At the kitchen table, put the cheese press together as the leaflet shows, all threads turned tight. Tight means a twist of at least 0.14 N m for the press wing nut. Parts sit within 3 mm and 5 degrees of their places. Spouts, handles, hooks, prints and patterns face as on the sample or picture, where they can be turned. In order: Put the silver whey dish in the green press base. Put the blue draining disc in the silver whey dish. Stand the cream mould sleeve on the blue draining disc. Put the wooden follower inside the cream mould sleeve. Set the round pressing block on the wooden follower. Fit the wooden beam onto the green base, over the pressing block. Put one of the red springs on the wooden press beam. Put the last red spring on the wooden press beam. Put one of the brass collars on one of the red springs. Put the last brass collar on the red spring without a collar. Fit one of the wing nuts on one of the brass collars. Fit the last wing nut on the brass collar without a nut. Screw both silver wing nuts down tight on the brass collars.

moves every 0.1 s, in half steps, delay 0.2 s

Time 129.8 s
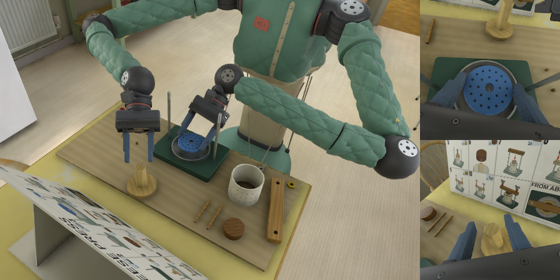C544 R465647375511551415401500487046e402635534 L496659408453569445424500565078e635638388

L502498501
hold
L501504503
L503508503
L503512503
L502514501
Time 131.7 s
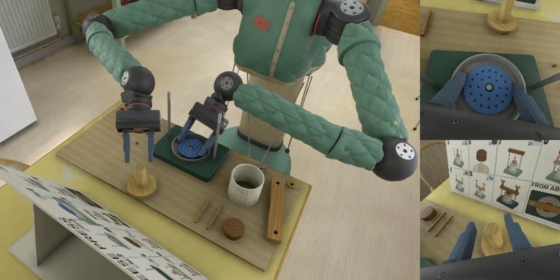C544 R465647375511551415401500487046e402635534 L496665408453569445424500566082e636642389

L501468503
L514452509
L535446526499502502500e519476494
L564450539497504503523e548478497
L586464545496504505500e570484503
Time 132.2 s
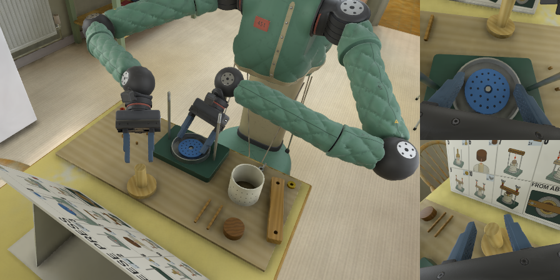C544 R465647375511551415401500487046e402635534 L497660409453569445424500566082e636639389

L600474525494502504500
L603482492494500504500
L590486453494498504500
L572486422496496505500e619478525
L556486401496496505500e605472527
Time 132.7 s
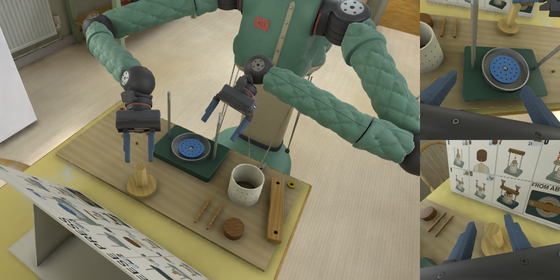C544 R465647375511551415401500487046e402635534 L518652415449565444426500567105e656634390

L544484395494496504500e584476525
L539482391494494504500e573480523
L536480394494496504500e558482522
L527490410494498504500e542490518
L517508438496498505500
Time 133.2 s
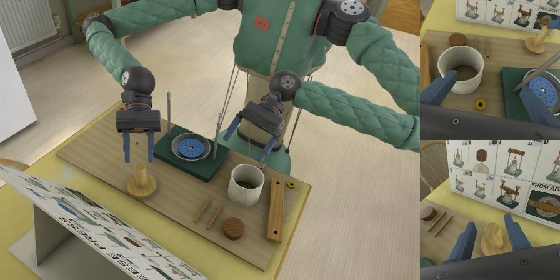C544 R465647375511551415401500487046e402635534 L532649390449561439424500564105e682628397

L506516468497498503500
L500508489
hold
hold
hold
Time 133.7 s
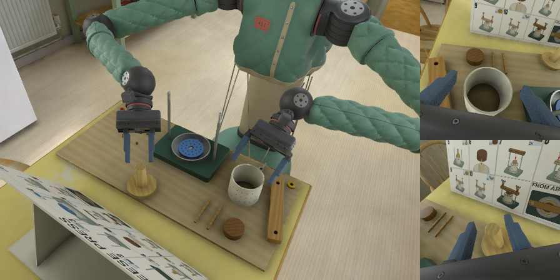C544 R465647375511551415401500487046e402635534 L536650375448557437422500563105e690627400

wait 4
L494512498
L490528492
L490542492
L493544495
L496536499
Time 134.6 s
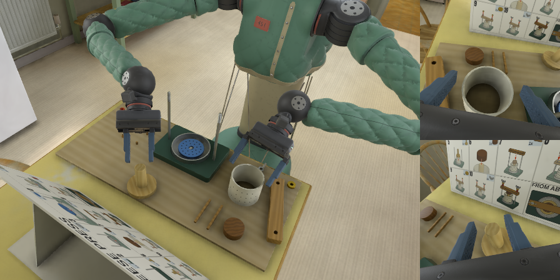C544 R465647375511551415401500487046e402635534 L535653374448557436422500563105e689629400

L498526499e492510499
L499512502
L499504502
hold
hold
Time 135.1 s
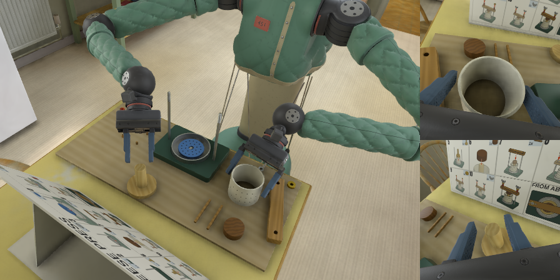C544 R465647375511551415401500487046e402635534 L534661373448557436422500563105e688632400

L499496502500500500479
hold
hold
hold
hold
hold
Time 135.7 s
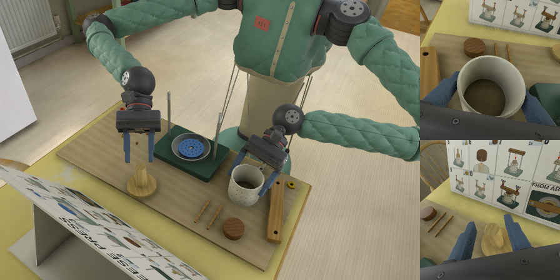C544 R465647375511551415401500487046e402635534 L534662373448557436422500563088e688632400

L501496503500500500495
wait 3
L500478506
L498460516
L494454545
L491458576500498500500
L485470597500496500500e452506480
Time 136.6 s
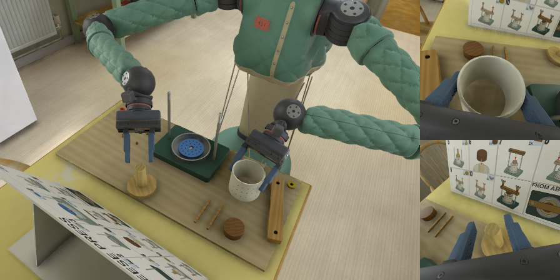C544 R465647375511551415401500487046e402635534 L534657375448557437422500563088e688631400

L480480604500492500500
L473484605500492500500
L464484606500492500500
L450482594e385524472
L432480579501502498500e378516473
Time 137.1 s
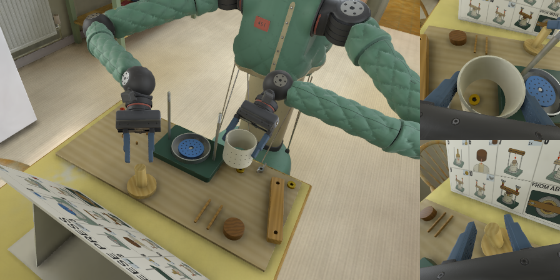C544 R465647375511551415401500487046e402635534 L529651400451557434419499559088e675634395

L411480554501508498500e383512477
L400488527500514500500e401506486
L398494498499518502500
L408502476499518502500
L434510466500514500500
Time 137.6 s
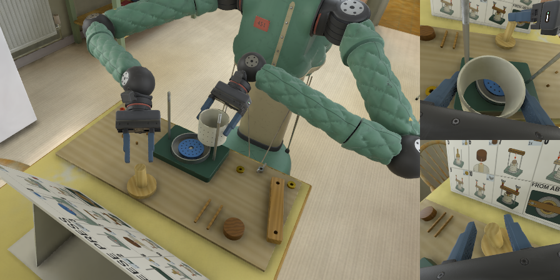C544 R465647375511551415401500487046e402635533 L508648414448558437423500563088e646637389

L461514468
L484508481
L496502494
hold
hold
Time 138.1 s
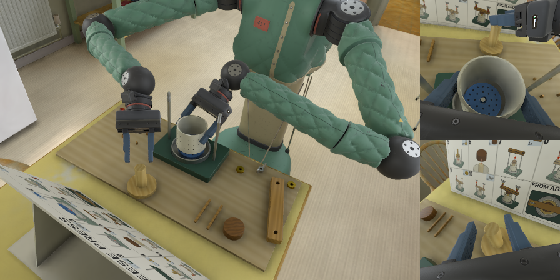C544 R465647375511551415401500487046e402635534 L495650408444558441428500569088e638638389

hold
hold
L504498500
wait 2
L502496501
hold
R502498501
R504508495 L501502503499502502500
R504518489 L501508503e506504502
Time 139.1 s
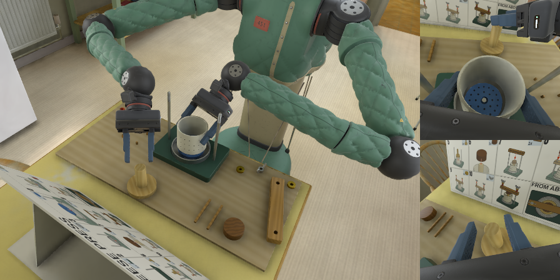C544 R465647375511551415401500487046e402635534 L495650407444558441428500569088e639638389

R505530487499498502500 L502514501
R505532491 L500512500
R503528497 L501514503
R501518498 L501512503
R500510500 L502512501
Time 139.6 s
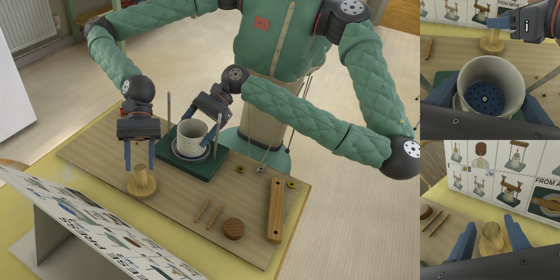C544 R465653372512551415401500486046e404638532 L495653407443557441428500570088e640639389

R502504501 L502508501
hold
hold
hold
R501496503500500500476
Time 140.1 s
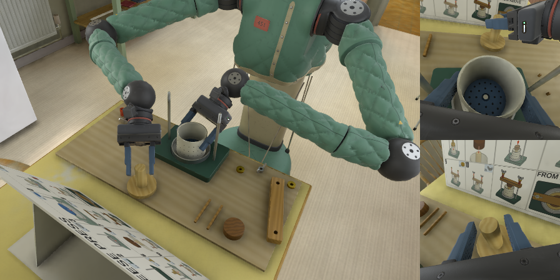C544 R465656372512551415401500486046e404640532 L495656407443557441428500570088e640641390

hold
hold
hold
hold
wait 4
R502498501500500500494
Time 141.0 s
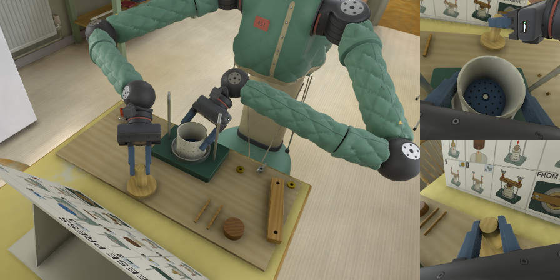C544 R465656372512551415401500486027e404640532 L495656407443557441428500570088e640641390

hold
hold
L502498501500500500510
L502498501500500500508
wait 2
R503486503 L507494509
R505466504500502500500 L518488520
R514436509500504500500 L533480532
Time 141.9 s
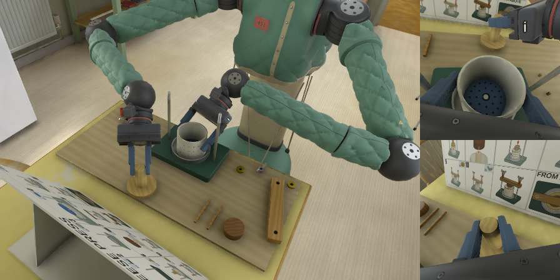C544 R465656372512551415401500486027e404640532 L495656407443557441428500570096e640641390

R525414518500506500500e498468482 L546476537500498500500e520492499
R538400529500506500500e496462482 L566480529499494502472e542492501
R545398538500508500500e499464480 L589490512497492501500e574494508
R553410548500510500500e501472481 L599500482497492501500e603494517
R560416557500510500500e503474482 L597508453497490501500e616490522
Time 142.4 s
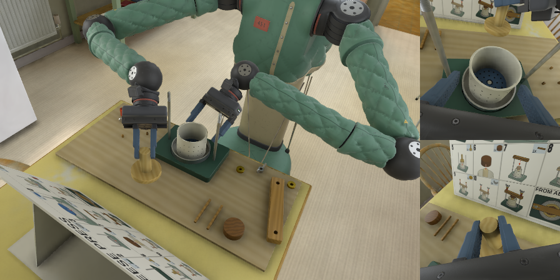C544 R470640376509551414400500490027e403633530 L505653414444557440427500568095e646640390

R565438567500510500500e501484485 L581512428499490502500e610486526
R567464578500508500500e503496493 L559510411497490501500e592484524
R568490585500508500500e503508499 L541508398497490501500e570486520
R565514584e502520505 L525506394497490501500e546488513
R555532570500502500500e504528508 L516504390497492501500e531490509
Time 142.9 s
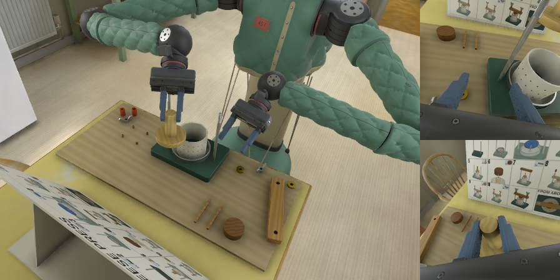C544 R485622391501551414400500499027e402627528 L526655400448555435422500562068e673636395

R534540547 L507502391497492501500e516490504
R518532526 L498500390499492502500
R507516511 L494500391500494500500
L492502397498494499500e488500493
R500498504500502500500 L489506398497494501500e478502492
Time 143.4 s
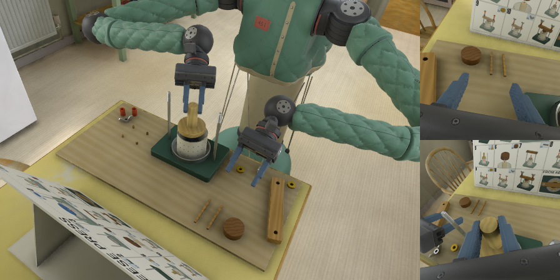C544 R497629406499551414400500501027e403632530 L530656371453554430417500556068e681633397

L487512414497494501500e471510491
L488518440497494501500e473512492
L491516467
hold
L500498500
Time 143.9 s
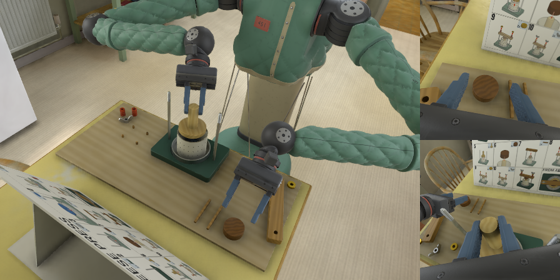C544 R497630406498551414400500502027e403633530 L528660347456553427414500552068e678633396

R501496503
hold
hold
hold
R497498503 L496496505
hold
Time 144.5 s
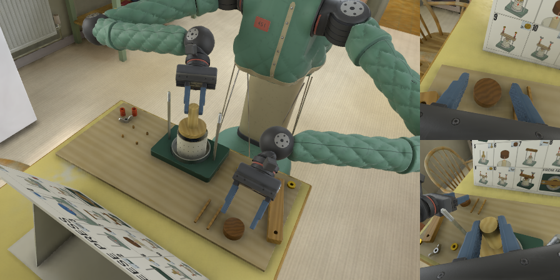C544 R497630406498551414400500502027e403633530 L527661345456552427414500551068e677634396

hold
hold
R501502503 L497506497
R500508504498498499500 L495518492
R500512504 L493528491
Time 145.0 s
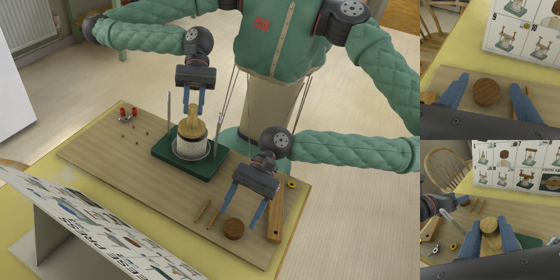C544 R496630406498551414400500502027e403633530 L527661346456552427414500551068e677634396

R499514502 L494532493
R501520503 L497526497
R501530503 L501520498
R501536503e504520508 L500508500
R499540502 L499504502500500500479
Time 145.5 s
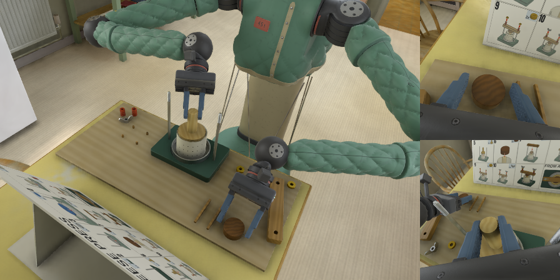C544 R497635407499550414400500501027e403636531 L525669343456552427414500551068e675637396

R499542504
R500542504
R501532503
R499520502
R499510502
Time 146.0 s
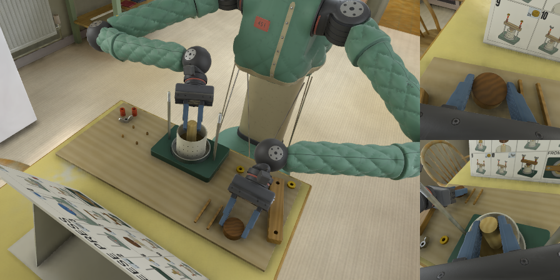C544 R497646407499550414400500501027e404642534 L525670343456552427414500551052e675638396

R501504503 L501496503500500500494
hold
hold
hold
R499500502500500500511
hold
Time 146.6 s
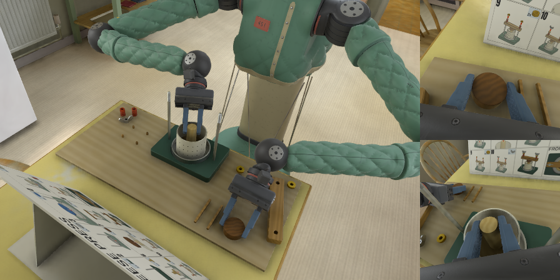C544 R497648407499550414400500501027e404644535 L525670343456552427414500551052e675638396

hold
R501496503
R501488509 L499486504
R500476522e493484506 L499468504500504500500
R495470543502500501500 L495442509500508500500
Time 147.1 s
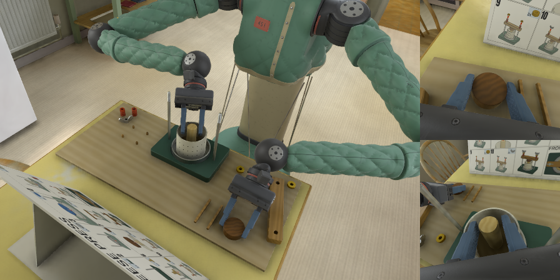C544 R497649407499550414400500501038e404645535 L525670343456552427414500551052e675638396

R483472562 L488418515500516500500e500458489
R463486576504500500492 L478408530500520500500e496456488
R444504581504500500500 L469406544500522500500e488460487
R429520582504500500500 L463410554500522500500e482466487
R418528576506498500500 L462414562500520500500e473470486
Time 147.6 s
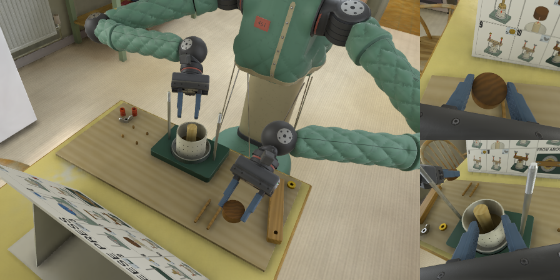C544 R491644420499552415400500501031e400639545 L522653347448553433421500561052e676630395

R413526566506496500500 L461420569500516500500e471476485
R410526558506494500500 L459426574500514500500e460474483
R407524555504492500500 L458430578500512500500
R404518556504492500500 L459432581500512500500
R407516559506494500500e502446614 L460438583500512500500
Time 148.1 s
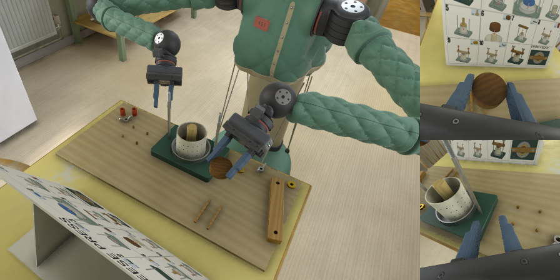C544 R470651438502556417400500498030e393631579 L512633364438553441431500572052e672622391

R415514560506494500500 L461448586500510500500
R432520549506496500500 L460458590500508500500e440488484
R456528531 L461474592500506500500e437492485
R478526513502498501500 L464500591500506500500e436502489
R494512504502498501500 L471532588e445524492
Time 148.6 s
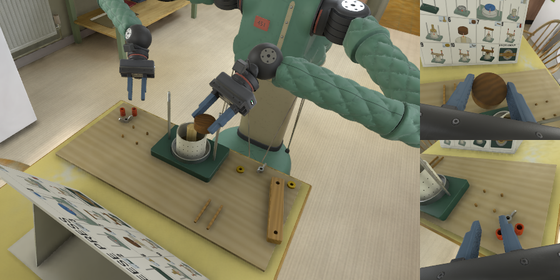C544 R448656452506560420400500493030e394619609 L501619387434553447438500578052e659616387

L480558576e454542498
L490576560499502502500e471554504
L495572541e490550505
L500560523502504501500
L502536511
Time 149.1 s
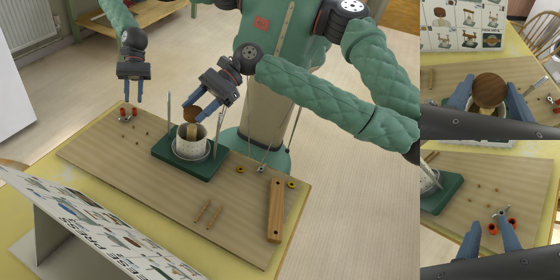C544 R446659452506561421400500492030e395618612 L495632406432552449440500580052e646622386

L502516505
hold
hold
hold
hold
hold
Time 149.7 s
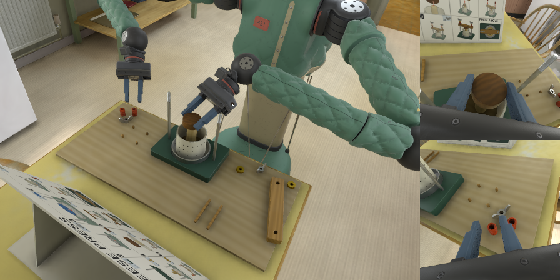C544 R446659453506561421400500492030e395618612 L494639408431553450441500581052e646628387

R504496500 L507496498
R507496498
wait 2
L502498501
hold
L502504501
L502510501
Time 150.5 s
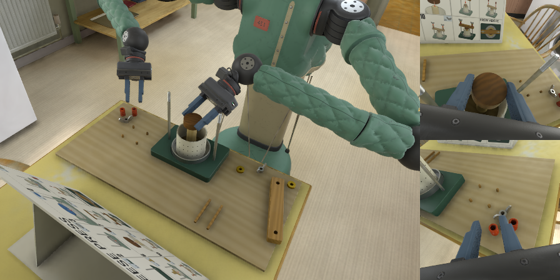C544 R447659452506561421400500492030e394618612 L495639408431553450441500581052e647628387

L502514501
L504514501
L504514501
L502512501
L502506501
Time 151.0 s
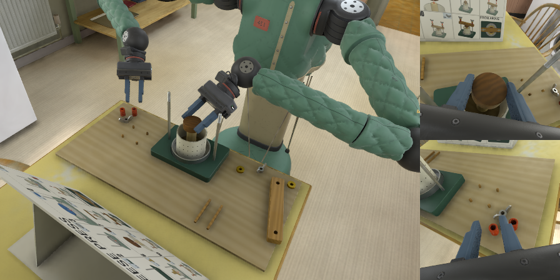C544 R447659452506561421400500492030e394618612 L495642408431553450441500581052e647630387

hold
hold
L502498501500500500510
hold
hold
hold
